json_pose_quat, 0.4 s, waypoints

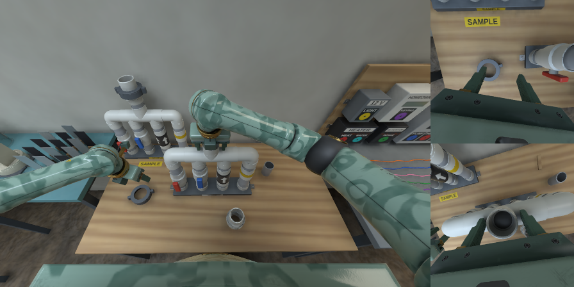R 448 14 1043, 25 1 -97, 0 -100 -1, 75. L 414 310 889, 25 -7 -96, -26 -96 0, 66. Base. Head 0 50. Camera 116 0 1457, 64 0 -77, 0 -100 0
{"right": {"position": [0.448, 0.014, 1.043], "rotation": [0.003, -0.992, 0.001, -0.128], "gripper": 0.075}, "left": {"position": [0.414, 0.310, 0.889], "rotation": [0.020, 0.982, -0.132, 0.132], "gripper": 0.066}, "base": [0.000, 0.000, 0.000], "head": [-0.002, 0.873]}

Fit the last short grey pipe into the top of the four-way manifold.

{"right": {"position": [0.450, 0.005, 1.101], "rotation": [0.004, -0.992, 0.001, -0.128]}}
